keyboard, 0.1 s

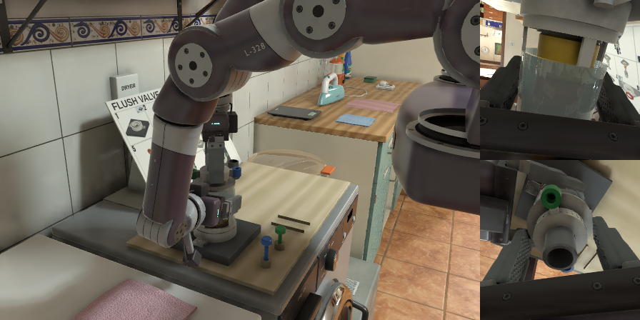R -47 314 788, 1 100 0, -16 0 99, 75. L -45 383 792, 33 25 91, -94 0 34, 85. Base. Camera 1339, 1 35 94, 100 -2 0

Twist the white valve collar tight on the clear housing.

R> r5 L> x10
